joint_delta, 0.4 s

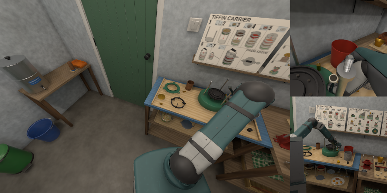R joints 60 47 88 -3 47, 450 -603 119, 54 -5 -84, -10 -100 0, 23, tips 15 20 124, 15 73 125, 7 43 74. Torso joints 624. Base. Camera 18 160 773, 65 -10 -75, -15 -99 0

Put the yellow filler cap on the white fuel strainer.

R509399699387503501t500500500i500501500m500501499 B500500500
